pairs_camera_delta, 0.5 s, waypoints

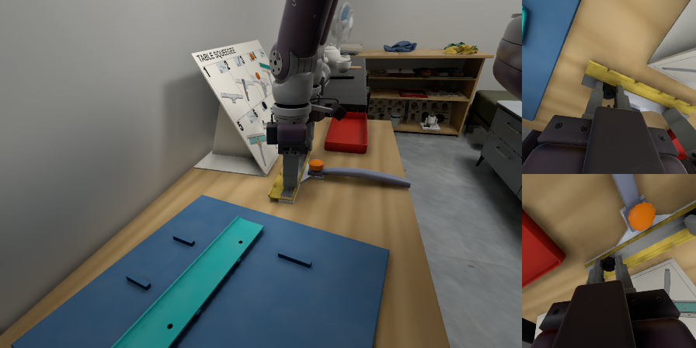R 106 -66 688, 4 87 48, -62 40 -67, 24. L 60 6 564, 3 87 48, 6 -48 87, 24. Base. Camera 314, -4 -87 -48

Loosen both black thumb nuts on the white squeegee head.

R: position x=+1 y=+0 z=+1 rotation rx=-0.1 ry=-1.1 rz=-0.7 grip=+15 | L: position x=+0 y=+0 z=+0 rotation rx=+0.3 ry=-1.0 rz=-1.0 grip=+15 | base forward=+0 left=+0 turn_left=+0.0
